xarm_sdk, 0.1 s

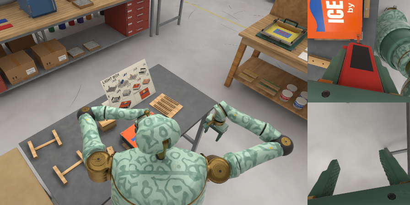R 320 -312 310, -1 1 -100, 72 69 0, 66. L 348 70 215, -1 0 -100, -85 -53 0, 42. Base. Camera -375 68 1305, 68 -4 -73, -1 -100 5
right.set_servo_cartesian([319.8, -312.3, 310.2, -180.0, -0.5, 133.9])
right.set_gripper_position(513)
left.set_servo_cartesian([347.6, 70.1, 215.3, 179.8, 0.2, -58.1])
left.set_gripper_position(324)
base.move(0.0, 0.0, 0.0)

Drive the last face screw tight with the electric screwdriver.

right.set_servo_cartesian([320.1, -312.1, 310.1, -180.0, -0.6, 133.9])
left.set_servo_cartesian([346.8, 70.3, 211.4, 179.9, 0.2, -59.3])
left.set_gripper_position(247)
base.move(-0.1, 0.0, 0.0)
